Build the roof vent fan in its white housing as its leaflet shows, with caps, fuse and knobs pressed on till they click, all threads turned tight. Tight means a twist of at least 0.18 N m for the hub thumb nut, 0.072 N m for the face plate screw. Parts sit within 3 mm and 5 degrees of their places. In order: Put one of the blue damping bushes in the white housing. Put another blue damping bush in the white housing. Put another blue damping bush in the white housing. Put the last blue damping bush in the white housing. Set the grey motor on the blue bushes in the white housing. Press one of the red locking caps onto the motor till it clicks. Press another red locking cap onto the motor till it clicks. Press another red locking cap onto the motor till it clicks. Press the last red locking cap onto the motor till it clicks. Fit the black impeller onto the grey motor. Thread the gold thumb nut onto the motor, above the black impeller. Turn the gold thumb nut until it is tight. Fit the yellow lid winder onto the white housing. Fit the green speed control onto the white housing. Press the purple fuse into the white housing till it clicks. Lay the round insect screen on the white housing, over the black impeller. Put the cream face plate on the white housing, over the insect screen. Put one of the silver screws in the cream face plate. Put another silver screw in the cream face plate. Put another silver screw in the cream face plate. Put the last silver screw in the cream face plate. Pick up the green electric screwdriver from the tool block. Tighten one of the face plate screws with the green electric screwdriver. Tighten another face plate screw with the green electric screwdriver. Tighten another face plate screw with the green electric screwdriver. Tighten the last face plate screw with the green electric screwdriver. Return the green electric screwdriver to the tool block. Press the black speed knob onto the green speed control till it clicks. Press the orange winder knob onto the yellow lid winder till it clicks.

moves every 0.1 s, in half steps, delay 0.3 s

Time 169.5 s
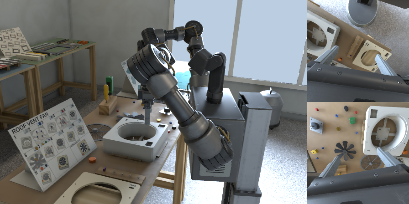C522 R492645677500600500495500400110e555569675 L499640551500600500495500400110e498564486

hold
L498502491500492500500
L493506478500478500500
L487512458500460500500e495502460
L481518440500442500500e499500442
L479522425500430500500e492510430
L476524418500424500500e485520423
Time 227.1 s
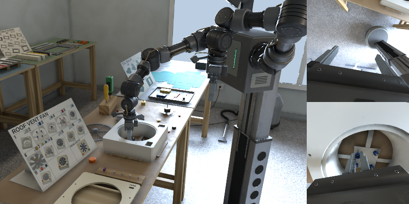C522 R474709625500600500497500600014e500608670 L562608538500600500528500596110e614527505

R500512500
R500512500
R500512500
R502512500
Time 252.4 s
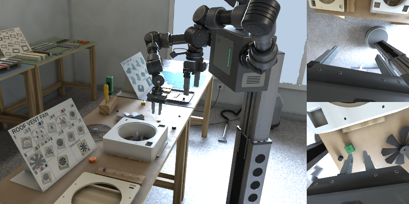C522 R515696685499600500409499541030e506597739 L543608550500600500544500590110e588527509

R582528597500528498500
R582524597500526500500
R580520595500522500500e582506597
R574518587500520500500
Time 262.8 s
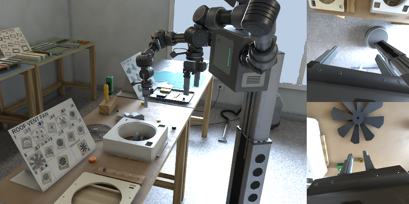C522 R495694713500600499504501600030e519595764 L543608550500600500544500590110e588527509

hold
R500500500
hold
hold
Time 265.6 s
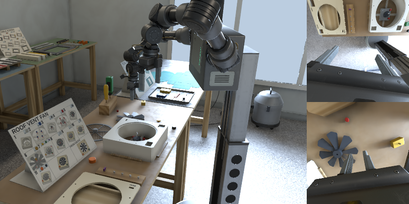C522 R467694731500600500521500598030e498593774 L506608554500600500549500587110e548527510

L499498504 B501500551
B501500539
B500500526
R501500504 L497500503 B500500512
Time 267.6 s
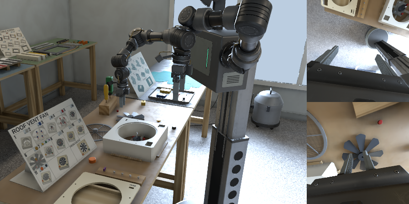C522 R459698720500600500533500594030e482594764 L529608537500600500528500596110e580527504

R505516627500528500500
R493514628500526500500
R475516624500522500500
R456516617500520500500
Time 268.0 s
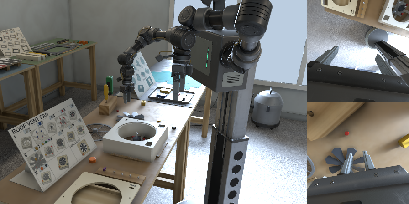C522 R462701746500600500555500584030e497591778 L529608537500600500528500596110e580527504

R436516608502518500500e475510482
R423516601502518500500
R414514585502516500500
R417514573500514500500
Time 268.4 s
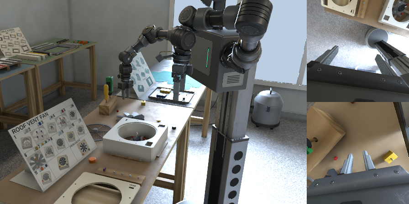C522 R455705770500600499567500574030e498592778 L529608537500600500528500596110e580527504

R428510553502510500500
R449508533502506500500
R472504516
hold
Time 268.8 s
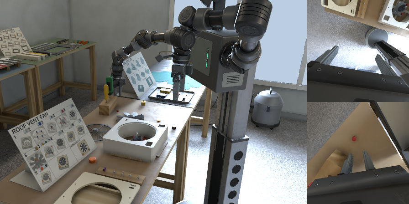C522 R438707786500600499574500567030e486601766 L529608537500600500528500596110e580527504

hold
hold
R498500500
hold
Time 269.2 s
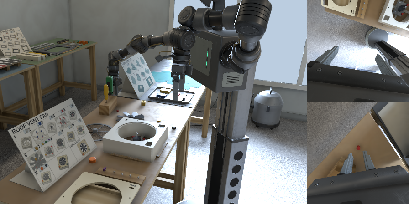C522 R435708788500600500575500566030e482605761 L529608537500600500528500596110e580527504

hold
R499512506
R497526514
R497536512
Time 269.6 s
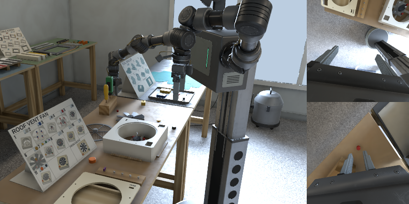C522 R435708788500600500575500566030e482605761 L529608537500600500528500596110e580527504

R497538505
R498534501
R500526500
R502514500
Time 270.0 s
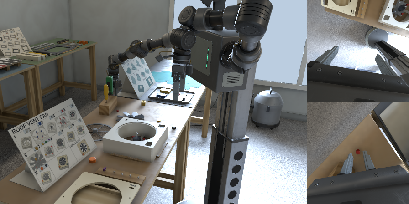C522 R434714790501600500575500566030e480615753 L529608537500600500528500596110e580527504

hold
R500500502
R500500502501500502470
hold
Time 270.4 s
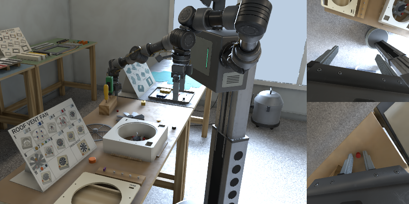C522 R434718790500600500575500566030e481620750 L529608537500600500528500596110e580527504

R500498500500500500500
R500500498
hold
hold
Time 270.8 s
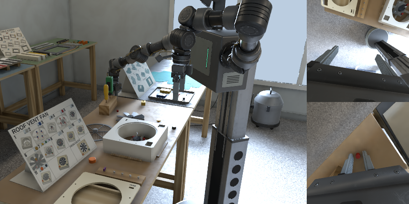C522 R434718790500600500575500566014e481620751 L529608537500600500528500596110e580527504

R500500500
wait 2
R506482499
R516466493500502500500
R531458481
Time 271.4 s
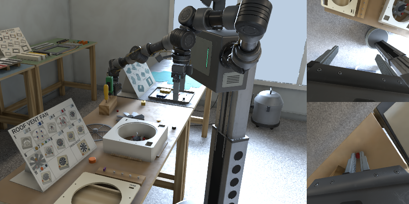C522 R434718790500600500575500567013e481620750 L529608537500600500528500596110e580527504

R547460468
R561460451e573432593
R571462432e574446579
R573464416
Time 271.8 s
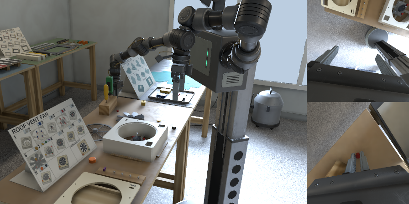C522 R440711787500600501575500566013e487605767 L529608537500600500528500596110e580527504

R568472401
R559478389
R547484379
R535488375
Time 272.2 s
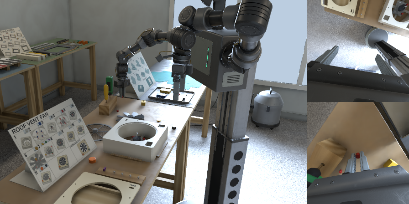C522 R454704771499600501575500566013e500594780 L529608537500600500528500596110e580527504

R526490373499498498500
R520488371
R518488371e450524458
R516486370e442524447
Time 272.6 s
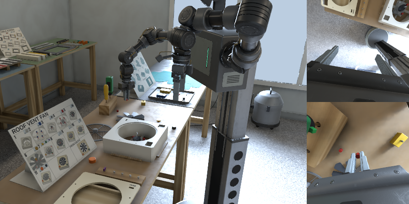C522 R461700746499600500575500566013e499595778 L529608537500600500528500596110e580527504

R518486373e436522438
R519486373
R521484374
R523484374e430514405
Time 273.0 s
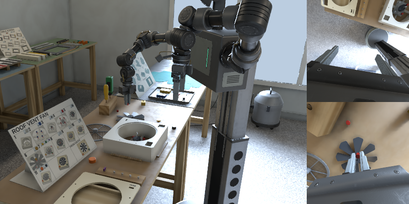C522 R465698720500600500575500567013e488600768 L529608537500600500528500596110e580527504

R525484374e421486391
R526482373e420472377
R527482375e430472369
R529482375e442474361
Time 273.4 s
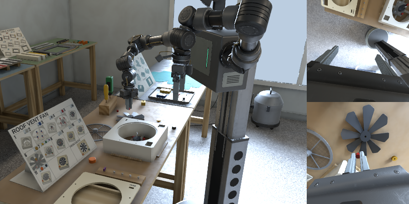C522 R469694694500600500575500567013e473602749 L529608537500600500528500596110e580527504

R531484376e454472356
R533488376e468480357
R533492378e483492361
R533496378e493488363
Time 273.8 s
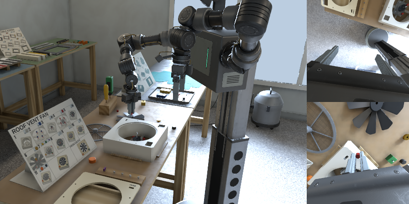C522 R475691668500600500575500567013e460597720 L529608537500600500528500596110e580527504

R533502376e504486361
R532514380e516504368
R532526390e526526387
R528544408e529538410
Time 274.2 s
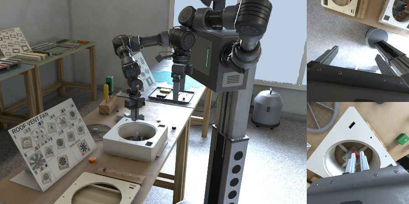C522 R482690642500600500575500567013e459594691 L529608537500600500528500596110e580527504

R520562431
R512568458
R505562481
R501542494e512540501
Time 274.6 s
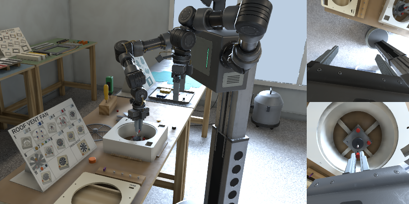C522 R487699623500600501575499567013e464601671 L529608537500600500528500596110e580527504

R500518500
R500504502
hold
R500500502500502500500
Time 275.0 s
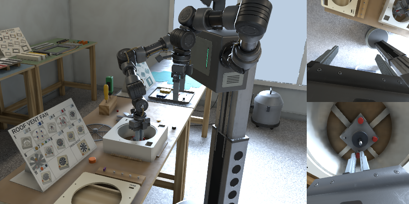C522 R488708620500600500575500567013e468609668 L529608537500600500528500596110e580527504

hold
hold
R502500500
R502504500
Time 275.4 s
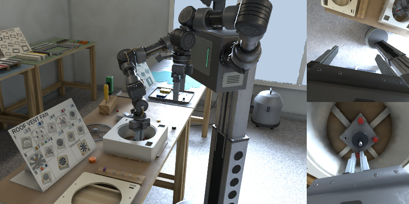C522 R488708620500600500575500566013e467609669 L529608537500600500528500596110e580527504

R504508501
R504510501
R504510501
R502510500
R500510502
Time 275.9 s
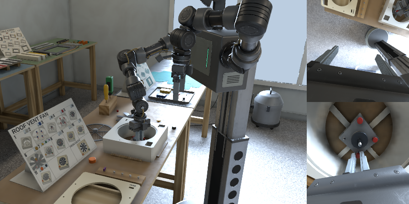C522 R489709620500600500575500566013e468610669 L529608537500600500528500596110e580527504

R500510500
R500510500
R500510500
R500510500
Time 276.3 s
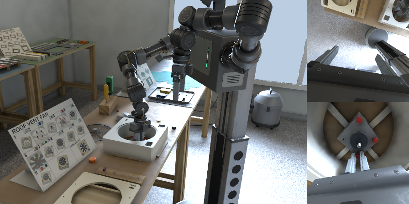C522 R489711620500600500575500566013e468612669 L529608537500600500528500596110e580527504

hold
R500500500
hold
hold
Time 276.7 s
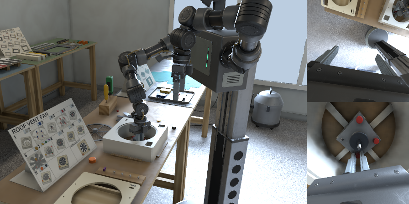C522 R489713620500600500575500566013e469613669 L529608537500600500528500596110e580527504

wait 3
R500510500
R500518500
R500518500
R500516500
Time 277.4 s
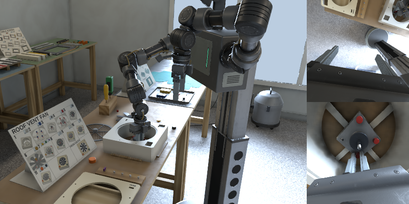C522 R489713620500600500575500566013e469613669 L529608537500600500528500596110e580527504

R500508500
R500498500
R500496500
hold
